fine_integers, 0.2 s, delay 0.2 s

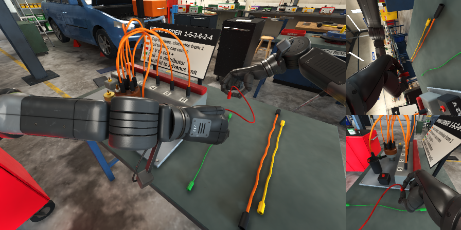R 616 -203 163, -38 44 -81, 74 67 2, 1, tips 17 35 106, 20 57 108, 6 45 63, -10 43 56, -22 42 51. L 443 -94 185, 80 -27 -54, 32 95 0, 1, tips 18 -35 106, 19 -56 108, 7 -45 63, -10 -43 56, -22 -42 51. Base. Head 0 30. Camera 172 -1 448, 77 0 -64, 0 -100 0
61580,-20289,16343,-10356,-23382,-3534,74,1710,3498,10606,2005,5657,10839,627,4488,6262,-1031,4318,5599,-2201,4206,5065,44335,-9384,18520,3440,21208,-1909,105,1759,-3482,10584,1868,-5644,10755,653,-4531,6270,-968,-4316,5569,-2190,-4184,5112,0,0,0,-15,5228

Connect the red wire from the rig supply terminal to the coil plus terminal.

59876,-19316,20501,-13236,-19966,-5736,0,1920,4206,10308,2053,4758,10294,629,4465,6311,-1069,4257,5587,-2147,4164,5087,49346,-7762,22832,3005,19498,-2083,53,1770,-4008,10343,1960,-5141,10504,656,-4452,6335,-977,-4339,5547,-2157,-4189,5125,-2,14,1,-36,5248
